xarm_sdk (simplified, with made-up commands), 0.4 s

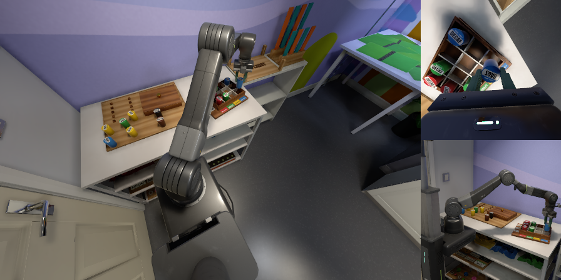R 527 -562 136, 4 -4 -100, -54 -84 1, 40. Base. Camera -108 -33 720, 46 -22 -86, -44 -90 0
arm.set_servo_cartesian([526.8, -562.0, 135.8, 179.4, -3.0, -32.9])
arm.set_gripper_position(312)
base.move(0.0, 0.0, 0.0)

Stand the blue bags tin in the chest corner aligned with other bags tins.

arm.set_servo_cartesian([526.6, -560.9, 83.4, 179.4, -2.9, -32.9])
arm.set_gripper_position(7)
